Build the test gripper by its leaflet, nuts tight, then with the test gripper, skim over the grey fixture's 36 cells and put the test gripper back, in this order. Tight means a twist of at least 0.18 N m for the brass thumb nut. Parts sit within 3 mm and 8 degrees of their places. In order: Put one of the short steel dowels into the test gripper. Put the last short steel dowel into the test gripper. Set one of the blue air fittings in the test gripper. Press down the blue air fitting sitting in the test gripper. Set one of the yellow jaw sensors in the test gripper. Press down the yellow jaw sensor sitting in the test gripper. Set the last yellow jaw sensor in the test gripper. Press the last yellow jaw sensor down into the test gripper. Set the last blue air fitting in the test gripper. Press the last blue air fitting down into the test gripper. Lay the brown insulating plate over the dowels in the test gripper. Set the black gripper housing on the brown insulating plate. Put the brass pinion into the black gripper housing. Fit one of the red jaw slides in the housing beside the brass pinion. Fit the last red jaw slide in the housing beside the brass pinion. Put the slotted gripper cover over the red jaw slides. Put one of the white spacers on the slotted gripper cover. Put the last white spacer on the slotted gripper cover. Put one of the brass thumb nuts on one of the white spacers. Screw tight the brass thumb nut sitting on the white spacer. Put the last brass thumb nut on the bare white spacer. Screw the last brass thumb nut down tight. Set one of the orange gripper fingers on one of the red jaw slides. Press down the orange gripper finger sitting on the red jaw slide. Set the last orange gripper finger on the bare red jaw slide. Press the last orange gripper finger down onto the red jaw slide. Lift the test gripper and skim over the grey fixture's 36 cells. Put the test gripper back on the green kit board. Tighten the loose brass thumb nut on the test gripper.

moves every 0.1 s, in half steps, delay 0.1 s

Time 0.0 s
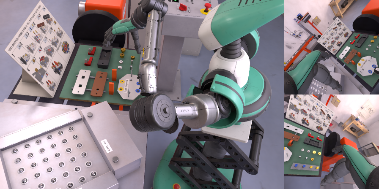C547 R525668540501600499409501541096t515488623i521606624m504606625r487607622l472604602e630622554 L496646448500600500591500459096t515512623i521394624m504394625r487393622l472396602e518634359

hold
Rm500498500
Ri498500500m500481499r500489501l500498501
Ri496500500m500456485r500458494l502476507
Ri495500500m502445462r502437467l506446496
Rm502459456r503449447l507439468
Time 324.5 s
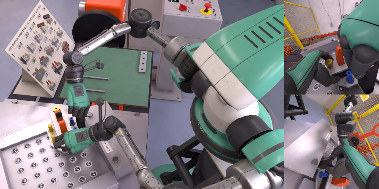C547 R459701403481598489545499411011t515526624i517558626m507546563r490543556l476541551e510648489 L450712382457587525585530544051t518489624i524421626m506424626r490457556l477459551e537666308

R528488458e493484487 L526496461e519496462
R520494472e494490491 L519502473e513502476
R514504483e494498494 L513510485e506506489
R511510492e496502496 L510518493496498504500e503510494
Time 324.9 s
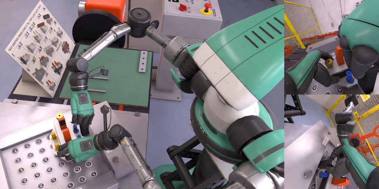C547 R463702396481598489545499411011t516526624i517558626m507546563r490543556l476541551e509646487 L454713375457587525585530544052t518489624i524420626m506424626r490457556l477459551e540666301

R510506490500498503500e496500496 L510514490497496506500e504508496
R516500479500494503500e492496489 L518508479499494504500
R524492468499490501500t504543478e487492482 L528500466497492506500
R528490461500490500500 L536496459497490506500
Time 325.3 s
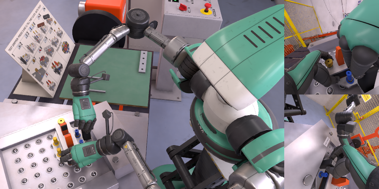C547 R466705392481598488549499413011t516526624i517558626m507546563r490543556l476541551e507646485 L457716371456587523583530547052t518489624i524420626m506424627r490457556l477459551e543667298

R530488459501490501500 L536494456497490506500
R530488459501490501500 L534496458497490503500e521496470
R528488461500490500500 L534496458497490503500e521494473
R524488465499490501500 L530492465496490504500e517496477
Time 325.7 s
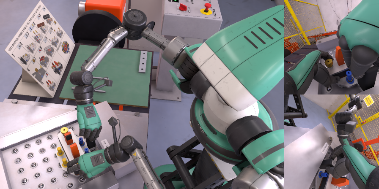C547 R471704383482598487555499416011t516526624i517558626m507546563r490543556l476541551e504644480 L464716362455587520580529552052t518489624i524420626m506424626r490457556l477459551e548667291

R518484476497492500500 L521490473494492503500e511496486
R506476497489496494500 L509476492486496497500e493482507
R494468514480498489500 L500460506477498491500e479466524
R496470513482500487500 L500462506479500493500e482468521
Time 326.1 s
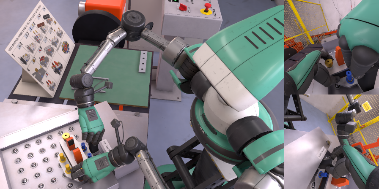C547 R472702381487597479557490419010t516526624i517558626m507546563r490543556l476541551e504646481 L466712358459590512580529553052t518489624i524420626m506424627r490457556l477459551e548663291

R504472499489502491500 L506470494483502497500
R517478475494504497500 L514480475490504501500
R530480456500504500500 L523486458496504504500
R536482451501504501500 L528488452497506506500
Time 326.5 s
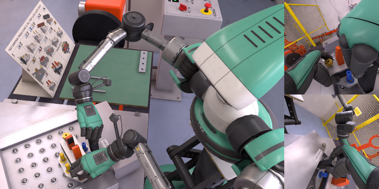C547 R475699377491596474555483418011t516526624i517558626m507545563r490543556l476541551e503646480 L469708354462592508582529549052t518489624i524420626m506424627r490457556l477459551e550660287

R534482452499506501500e489482477 L527488453496506504500e543490458
R528484458499506501500e492480477 L523490461496506504500e540490463
R520486463500504500500e490484476 L517492466e534494469
R502488470500502500500e489490474 L500494472497502506500e521498482
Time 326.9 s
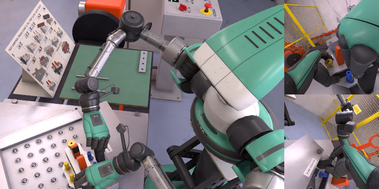C547 R480698367490596475551484416011t516526624i517558626m507545563r490543556l476541551e501643475 L473707344462592509584530546052t518489624i524420626m506424627r490457556l477459551e559658279

R482488476e487494473 L482494476e509498494
R463488474e483498466 L463494474e500498500
R455490472e480502457 L453496473e494500506
R451490470e480504455 L449496471e491502506
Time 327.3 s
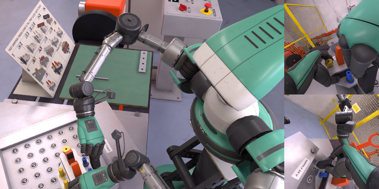C547 R473698361490596475551483416011t516526624i517558626m507545563r490543556l476541551e497643467 L466707338463592509584529546052t518489624i524420626m506424627r490457556l477459551e560658279

R453488473e485502456 L453494473497500506500e490502507
R466492486 L466498486e489504508
R476488501 L473494501
R480490523e499518507 L479498524
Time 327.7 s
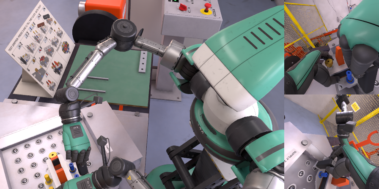C547 R465698357490596475551483416010t516526624i517558626m507545563r490543556l476541551e495644461 L457707334463592510584529546052t518489624i524420626m506424627r490457556l477459551e558658281

R479494538e501522518 L477500539
R476498547e506512523 L474502548
R476496549e507508524 L474504548
R479496544e507506521 L477502545
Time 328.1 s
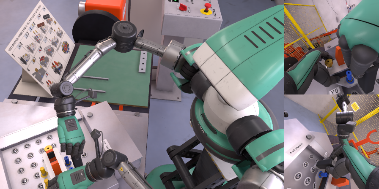C547 R459699366490596475551483416010t516526624i517558626m507545563r490543556l476541551e496649466 L452708343463592509584529546052t518489624i524420626m506424627r490457556l477459551e550659288

R484498535501500501500e506502514 L483504537499500507500
R496502516510500507500e500490497 L493514518506500511500
R508508497517500511500e497480486 L503526503513500516500
R513512490520500511500e496480482 L506530497515500516500
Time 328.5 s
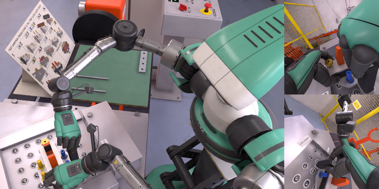C547 R456702371486597480551490415011t516526624i517558626m507545563r490543556l476541551e496648466 L449712348459590515583530547052t518489624i524420626m506424627r490457556l477459551e548663290

R507506496516500510500e497484486 L500524503514500514500
R496498516510500507500e500490497 L491512520506498511500
R484492535e504496510 L483500537
R477490548e506502517 L477498548
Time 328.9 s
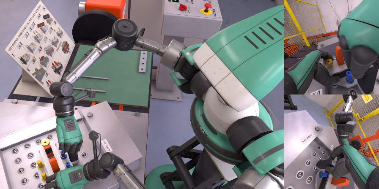C547 R454705373481598488551499414010t516526624i517558626m507545563r490543556l476541551e496647466 L447716352455587521581530550052t518489624i524420626m506424627r490457556l477459551e547667292

R476488549e506502517 L473494549497500506500
R477490548e507504518 L474496548
R479488544e506502514 L474494545
R483484540e504504513 L481490538
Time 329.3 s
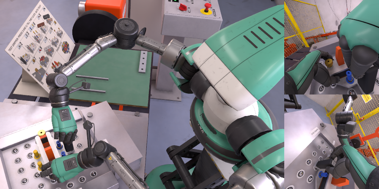C547 R448705383481597488551499414010t516526624i517558626m507545563r490543556l476541551e497648470 L440716362455587521582530549052t518489624i524420626m506424627r490457556l477459551e541668301

R490482530e503502508 L489488528
R497474517e501496504 L494482517
R500464508e501484499 L496470507
R499472513i507459475e501492501 L497478511
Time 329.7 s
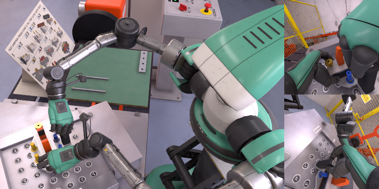C547 R446702388482598488551499414010t516526624i517558626m507545563r490543556l476541551e498648471 L438713366455587521582530549052t518489624i524420626m506424627r490457556l477459551e538667305

R491478523e503492503 L489484523
R486492537e501504507 L483500537
R476486544e506496509 L473492544
R477494548 L477502548t502450482i497528493m500526490
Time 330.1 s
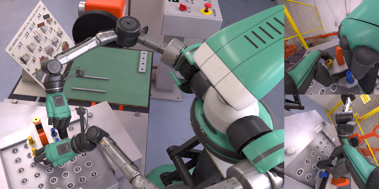C547 R442701395482598488551499414010t516527624i517559627m507546563r490543556l476541551e499648473 L434713373455587521582530549049t517487624i524421626m506424626r490457556l477459551e535667313

R479486544 L477492545
R490490532 L486498534e491522542
R494490520 L490496521e496524527
R499490507 L497496508t503450482
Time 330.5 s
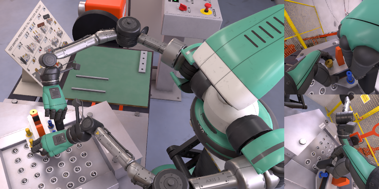C547 R437701402481597487551499414010t516527624i517559627m507545563r490543556l476541551e499649474 L429712381455587521582530549049t517487624i524421626m506425626r490457556l477459551e533670322

R503488500
hold
hold
hold
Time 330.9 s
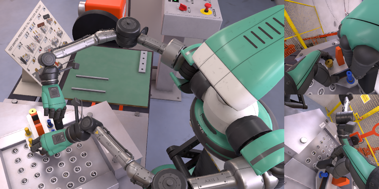C547 R437701402481597488551499414010t516527624i517559627m507545563r490543556l476541551e499649474 L429712381455587521581530549050t518487624i524421626m506424626r490457556l477459551e533670322

hold
R499490496 L496496496
R490488490500498500500 L487496490
R475488483 L475494483
R463488477 L462494476496498504500
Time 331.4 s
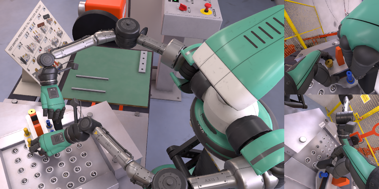C547 R435701401482598487552499414010t516527624i517559627m507545563r490543556l476541551e497650469 L427712380455587521582530549050t518488624i524421626m506424627r490457556l477459551e533670324

R458490472500500500500e476498433 L455496472494498506500
R455488472 L455496472
R459486473499500501500 L459494473494498508500
R469488474 L468494476e494492534
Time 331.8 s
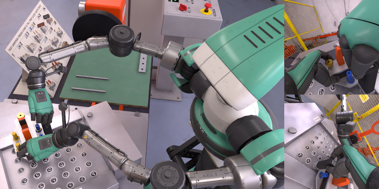C547 R425701395483598487552498414010t515527624i517559627m507545563r490543556l476541551e492651453 L417712373455587520582531549051t518488624i524421626m506424627r490457556l477459551e532670331

R487488476 L483494474t501449482
R504486473 L500492472m499527489
R519484465 L517492466
R530484456 L527492456
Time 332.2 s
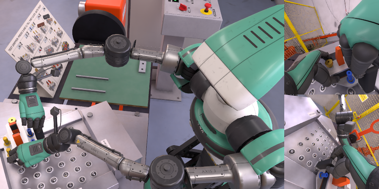C547 R422701389482597486552497414010t515527624i517559627m507545563r490543556l476541551e491652447 L414712368454587519581532549051t518488624i523421626m506424627r490457556l477459551e532669328

R533484453 L531492452
R533486456 L530494456
R527488465 L524496465
R521494476 L518502476e509496469
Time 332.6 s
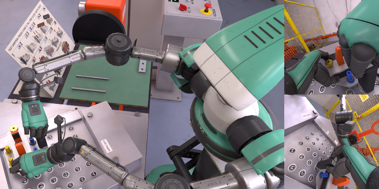C547 R427701380482597487552498414010t515527624i517559627m507545563r490543556l476541551e491651449 L420712358454587519581532549051t518489624i523421626m505424627r490457556l477459551e535669314

R513502487 L511510486e503500486
R510508493 L507516493496498504500
R513504487 L510514487t501448482
R518496476 L518504476
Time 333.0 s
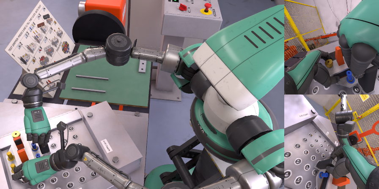C547 R429704377482597487552498414010t515527624i517559627m507545563r490543556l476541551e491653449 L421715355455587519581532549052t518489624i523421626m505424627r490457556l477459551e536669311

R527488465 L526496463
R533486456 L530496456
R533486453 L533496453
R533488453 L531496455
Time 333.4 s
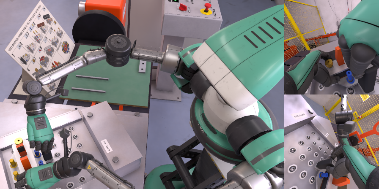C547 R434705369482597487552498414010t515527624i517559627m507545563r490543556l476541551e491652447 L426716347454587519581532549052t518489624i523420626m505424627r490457556l477459551e541670302

R530488456 L528496458e524494456
R527486462497498500500e500492489 L526492463
R518478479493498499500e499494496 L518482476493498501500
R507470496489500494500e500498503 L510470493486500497500t501448482
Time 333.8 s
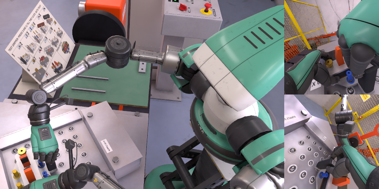C547 R439705360483597485552496415010t515527624i517559627m507545563r490543556l476541551e491652445 L431716338455587518581532549052t518489624i523420626m505424627r490457556l477459551e545668294

R501468510482500490500e500508511 L504464504479500496500
R499468513480500489500e500518514 L501460507477500494500t500448482
R507472499487500493500e500516508 L509470494483498497500
R518478476e499506496 L518482476
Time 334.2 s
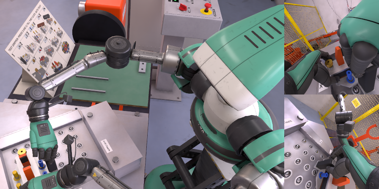C547 R439700361490596474551482416010t515527624i517559627m507545563r490543556l476541551e491655447 L432709338461592508583531546052t518489624i523420626m505424627r490457556l477459551e543662296

R528480461e497494486 L527486459
R533480453e500492486 L531488455
R531480455e500490483 L530488456
R530482462e500490486 L528490461
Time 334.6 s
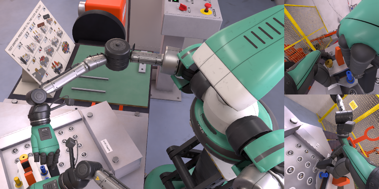C547 R444699352490596473551482416010t515527624i517559627m507545563r490543556l476541551e490655444 L437707329461592507583531546052t517489624i523420626m505423627r490457556l477459551e549660289

R523482472e500490489 L521490470
R516486482t505542478e500494492 L516494482m500527488
R509486492e500496494
Re500494497
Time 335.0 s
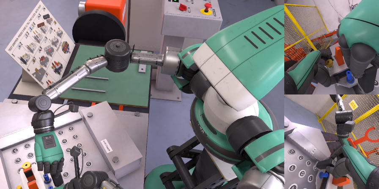C547 R448698346490596473551482416010t515527624i517559627m507545563r490543556l476541551e490654442 L441707323461592507583531546052t517489624i523420626m504423627r490457556l477459551e553660285

L503494503m501527488
hold
L504494501
R506482506 L504490504497502506500
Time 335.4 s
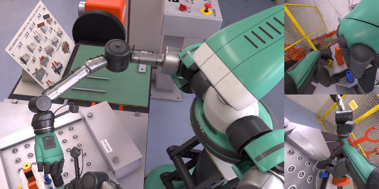C547 R448698346490596473551482416010t516527624i517559627m507545563r490543556l476541551e490654442 L441706323462592507583531546052t517489624i523420626m505423627r490457556l477459551e553660285

R507474510500502500500 L506482511
R510462518500504500500 L507470518496504507500
R514450528501506501500 L508458528497506506500
R518436538503508503500 L510446541499508507500
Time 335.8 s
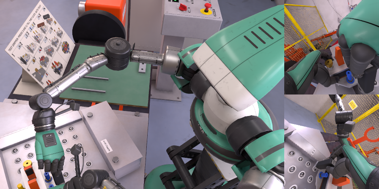C547 R449694349490596474549482415010t516527624i517559627m507545563r490543556l476541551e491651447 L441703326462592508584531544052t517489624i523420626m505423627r490457556l477459551e553658285

R521428547503510503500e515462558 L514438551499512507500
R528432560504512501500e521464569 L518440564500514506500t504450482m500528489
R534444571504514501500e527466578 L521450575501516507500i498529492
R535460578504516501500e532476584 L524468586503518508500
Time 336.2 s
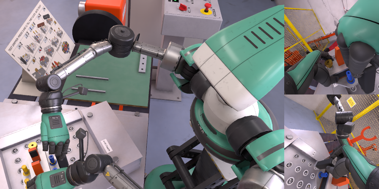C547 R453682359486596477543485411010t516528623i517559627m507545563r490543556l476541551e495644461 L443692337462592513587531538050t516486624i523421626m505422626r490457556l477459551e551654287

R538476581504518501500e536490588 L525482588504518507500
R539486582506518500500e543496584 L525494591504520507500
R539490582506518500500e546498578 L525496591504520507500
R539492579506518500500e551506577 L526500589504518507500
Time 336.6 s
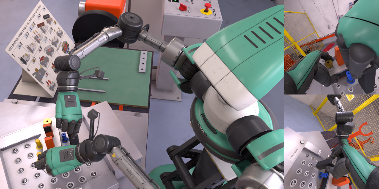C547 R461680377483597483531489406010t516528623i517559627m507545563r490543556l476541551e504643479 L448689356464591521591530527050t518486624i523420626m505422627r490457556l477459551e548654291

R538486578504518501500t504540481i508455471e552510570 L525500588503518508500
R539488579504518501500e553520565 L525502591503518508500
R539488579504518501500e558522561 L525502591504518510500
R536488579506518500500 L524500589504516510500
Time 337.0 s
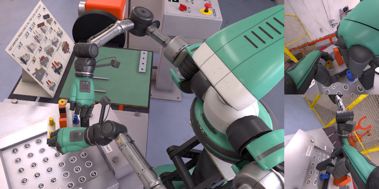C547 R468680394480597488518492402010t515527624i517559627m507545563r490543556l476541551e516648494 L453690376466590529594530516051t520485624i523418626m504420628r490457556l477459551e544655296

R538490578506516500500 L524500589503514508500e477506537
R536490577506514500500 L524500586503512508500e477506539
R532490572504512501500 L521500581503510508500e480508537
R528492560503508500500 L518498564501508507500
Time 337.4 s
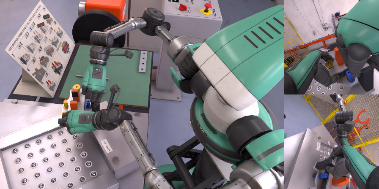C547 R474680411478597494507496400010t516527624i517559627m507545563r490543556l476541551e528655504 L458690396468588536595532506046t518483623i524425625m504418629r490457556l477459551e539656305

R525490545504506499500 L514498545501504504500i497524493m501534485
R521490530504504499500 L508498528m502536485
R513490518 L503498517500498506500t503456484i498516496m502534486
R508490509 L500498506t503455484
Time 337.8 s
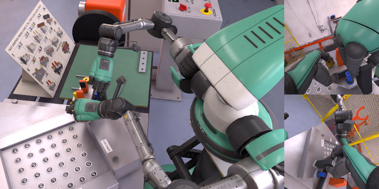C547 R477680420477597496502496400010t517527624i517559627m507545563r490543556l476541551e535660508 L461691406470587539595532502042t517482623i524433623m504418629r490457556l477459551e536657309

hold
hold
hold
L499496493
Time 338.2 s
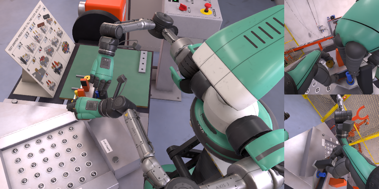C547 R478680421477597496502497400010t517527624i517559627m507545563r490543556l476541551e535660508 L461691406470587539595532502042t517484624i524434624m506419628r490457556l477459551e536657310

R503490494 L497496489 B499499499
R500490489 L494498483 B498498497
R499492484500498500500 L493498479t502452483 B496498495
R497492480500496500500 L492498475500494506500 B495497494
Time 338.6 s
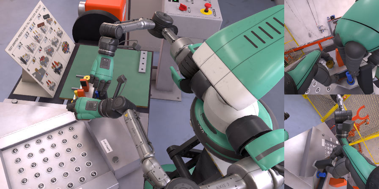C547 R477679420478597497502497400010t517527624i517559627m507545563r490543556l476541551e535659508 L461691406470587539595532501042t518485624i524434624m507421628r490457556l477459551e537657310

R496490476 L490496467m499530488 B494496493
R493490470501496501500 L486496463500494506500 B493495491
R489492466 L485498459499492504500e510496479 B492495490
R489490463500494500500 L485496453500492503500i498515495e513494473 B491494489
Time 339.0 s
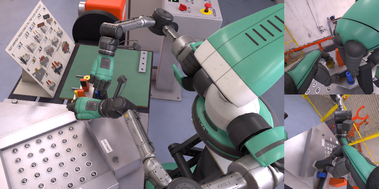C547 R478680420477597497502497400010t517527624i517559627m507545563r490543556l476541551e534655510 L461691406470587539595532501041t518485624i524434624m508424626r490457556l477459551e538657311

R487488459500494500500 L483496449501492504500 B490493488
R486490455500494500500 L483498446500492506500m498526490 B489492487
R485490453500494500500 L480496443500492506500 B488492486
R483490449500494500500 L479496439500490506500 B487492484
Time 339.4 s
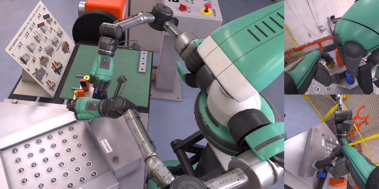C547 R477680420478597496502497400010t517527624i517559627m507545563r490543556l476541551e533650512 L461691406470587538595532501041t518485624i524434624m507424626r490457556l477459551e541657312

R483490446501494501500 L479496436500490506500 B487492484
R483490443501492501500e458470463 L478496435499490504500e517498469 B486491484
R480490443500492500500e459470459 L478498432500490503500e520496466 B486491483
R482488445500492500500e459474459 L478496432501490504500e519500468 B486491483
